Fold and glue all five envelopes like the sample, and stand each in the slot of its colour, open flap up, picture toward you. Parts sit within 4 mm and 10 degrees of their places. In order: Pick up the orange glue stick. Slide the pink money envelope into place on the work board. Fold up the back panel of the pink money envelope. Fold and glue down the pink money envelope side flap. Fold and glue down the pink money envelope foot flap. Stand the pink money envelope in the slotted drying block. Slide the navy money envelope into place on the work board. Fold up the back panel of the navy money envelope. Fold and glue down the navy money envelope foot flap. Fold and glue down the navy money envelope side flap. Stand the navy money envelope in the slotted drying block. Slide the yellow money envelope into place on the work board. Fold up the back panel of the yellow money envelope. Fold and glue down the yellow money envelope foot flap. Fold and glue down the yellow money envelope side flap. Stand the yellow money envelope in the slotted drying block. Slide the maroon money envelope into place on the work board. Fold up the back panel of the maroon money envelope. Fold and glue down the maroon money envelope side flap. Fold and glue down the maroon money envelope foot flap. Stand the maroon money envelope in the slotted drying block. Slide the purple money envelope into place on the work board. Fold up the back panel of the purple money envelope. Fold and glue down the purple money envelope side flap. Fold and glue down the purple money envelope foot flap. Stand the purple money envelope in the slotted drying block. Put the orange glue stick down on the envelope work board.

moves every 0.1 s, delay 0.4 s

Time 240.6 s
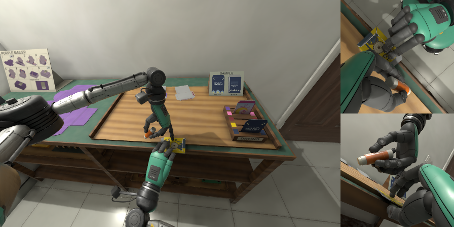C542 R488607317532550580519414547022t515528624i524565625m506566625r490540566l479539559e548601236 L472593328437578497426442533012t516468624i521441627m504442626r482361604l480463555e412546303 E518529

hold
R499500500
hold
R500500500
hold
Rt500501500i500498500m500498500
Rt500504500i500495500m500495500
hold
Rt500504500i500495500m500495500
Rt500503500i500495500m500495500
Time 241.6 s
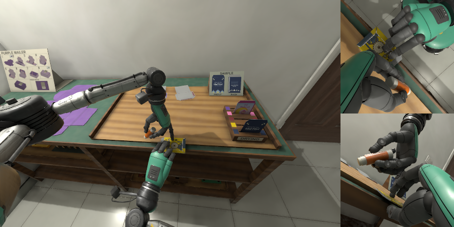C542 R488607317532550580519414547022t515529624i524565625m506566625r490540566l479539559e548601236 L472593328437578497426442533012t516468624i521441627m504442626r482360604l480463555e412546303 E518529

Rt500503500i500495500m500495500
Rt500503500i500495500m500495500
Rt500504500i500494500m500495500
Rt500499500i500495500m500495500
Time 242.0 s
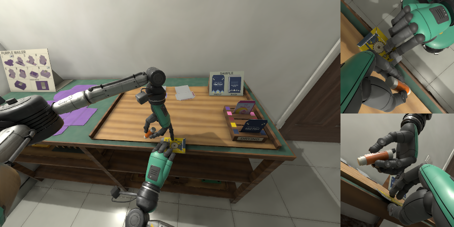C542 R488607317532550580519414547013t515533624i524559625m506560625r490540566l479539559e548601236 L472593328437578497426442533012t516468624i521441627m504442626r482360604l480463555e412546303 E518529

Rt500503499i499498499m500499499
Rt502519493i497492496m500493495r500501498l500500498
Rt504534484i496486492m499486491r500500497
Rt506540477i495481490m498482489r500500497l501500497 L499504499
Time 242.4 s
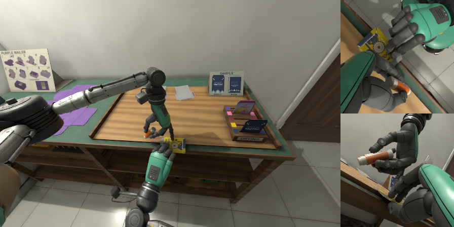C542 R488607317532550580519414547004t515535624i524553626m506554626r490540566l479539559e548601236 L472593328437578497426442533012t516468624i521441627m504442626r482360604l480463555e412546303 E518529

Rt506538478r500500497 L499498500
Rm499481489r500500497l501501497 L499489501
R500499500r500500497 L497477502
R500496500499500500500m498481488r500500497l500501498 L492469503r500501501e498485501
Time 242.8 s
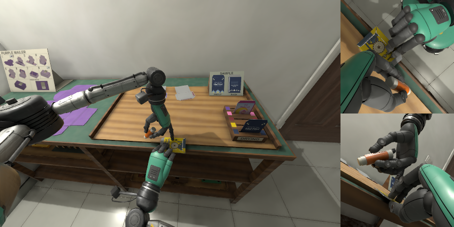C542 R488607317532550580519413547000t515538623i523551624m505553624r490540564l478539558e548601236 L472593328437578497426442533012t516468624i521441627m504442626r482360604l480463555e412546303 E518529

R500489500t505536479r500500497l500500498 L481472505
R500479500 L471479508
R500468500r500501498l500501498 L465484509
R500462500 L466487509
